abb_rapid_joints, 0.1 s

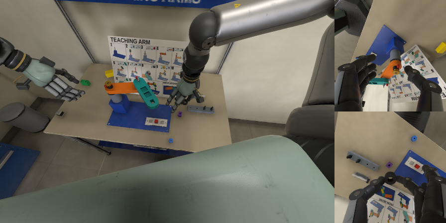R joints 119 39 -115 129 -72 12 73, 420 -169 1028, 2 0 -100, -25 97 -1, 22, tips 0 -21 145, 23 78 145, 0 20 146, -23 81 144. L joints 130 61 -124 105 -65 31 -29, 529 284 1109, 9 -40 -91, 98 22 0, 65, tips 0 42 145, 23 -40 147, 0 -40 147, -23 -40 147. Torso joints 771. Base. Camera 120 -13 1482, 49 -11 -86, -22 -98 0
T_ROB_R: MoveAbsJ [119.3,38.9,-114.7,129.1,-71.7,12.4,73.1], vmax, fine, tool0;
T_ROB_R: g_MoveTo 22.4;
T_ROB_R: Set_thumb [0.0,-20.6,144.8];
T_ROB_R: Set_index [23.0,77.9,144.7];
T_ROB_R: Set_middle [0.0,19.5,146.4];
T_ROB_R: Set_ring [-23.0,81.5,144.1];
T_ROB_L: MoveAbsJ [130.2,61.1,-124.3,105.4,-64.7,31.5,-29.0], vmax, fine, tool0;
T_ROB_L: g_MoveTo 64.9;
T_ROB_L: Set_thumb [0.0,42.2,144.6];
T_ROB_L: Set_index [23.0,-40.5,146.9];
T_ROB_L: Set_middle [0.0,-40.4,146.9];
T_ROB_L: Set_ring [-23.0,-40.4,146.7];
Set_torso [771.4];
Set_base [0.0,0.0,0.0];

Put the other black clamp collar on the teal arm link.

T_ROB_R: MoveAbsJ [126.5,33.9,-114.9,124.2,-70.0,21.2,71.9], vmax, fine, tool0;
T_ROB_R: g_MoveTo 7.6;
T_ROB_R: Set_thumb [0.0,-14.6,142.8];
T_ROB_R: Set_index [23.0,76.9,145.8];
T_ROB_R: Set_middle [0.0,9.5,142.4];
T_ROB_R: Set_ring [-23.0,81.4,144.2];
T_ROB_L: g_MoveTo 65.4;
T_ROB_L: Set_thumb [0.0,42.5,144.6];
T_ROB_L: Set_index [23.0,-40.6,147.0];
T_ROB_L: Set_middle [0.0,-41.4,146.9];
T_ROB_L: Set_ring [-23.0,-41.4,146.7];
Set_base [0.0,0.1,0.0];
